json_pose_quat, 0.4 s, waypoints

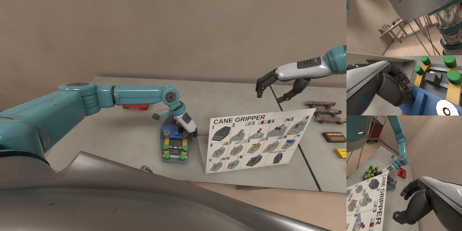R 464 -210 1112, 1 0 -100, 19 98 0, 44, tips 15 17 124, 24 76 125, 7 76 125. L 371 32 868, 0 1 -100, 33 94 1, 22, tips 15 -28 124, 24 -65 126, 6 -65 125. Base. Head 16 57. Camera 112 19 1425, 52 15 -84, 27 -96 0
{"right": {"position": [0.464, -0.210, 1.112], "rotation": [0.002, 0.095, 0.995, 0.001], "gripper": 0.044, "thumb": [0.015, 0.017, 0.124], "index": [0.024, 0.076, 0.125], "middle": [0.007, 0.076, 0.125]}, "left": {"position": [0.371, 0.032, 0.868], "rotation": [0.001, 0.169, 0.986, 0.003], "gripper": 0.022, "thumb": [0.015, -0.028, 0.124], "index": [0.024, -0.065, 0.126], "middle": [0.006, -0.065, 0.125]}, "base": [0.000, 0.000, 0.000], "head": [0.278, 1.001]}

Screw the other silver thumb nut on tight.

{"right": {"rotation": [-0.002, 0.091, 0.996, 0.001], "middle": [0.007, 0.077, 0.125]}, "left": {"position": [0.370, 0.032, 0.869], "rotation": [-0.001, 0.578, 0.816, 0.000], "gripper": 0.008, "thumb": [0.017, -0.046, 0.118], "index": [0.022, -0.053, 0.122], "middle": [0.006, -0.055, 0.121]}, "base": [0.000, 0.000, -0.001]}
